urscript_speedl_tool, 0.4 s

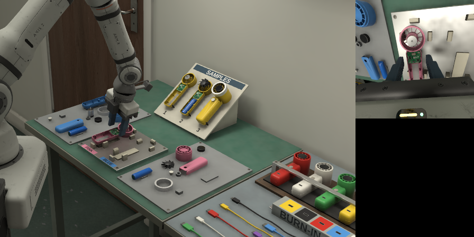R -173 889 1679, -20 96 18, 65 27 -71, 46. Base. Camera 942, 1 45 89, 100 -2 0

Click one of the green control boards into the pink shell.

speedl(in_tool([0.000, -0.001, 0.045, 0.02, 0.00, 0.00]), a=5)
rq_move(149)
set_base([0.000, 0.000, 0.000])
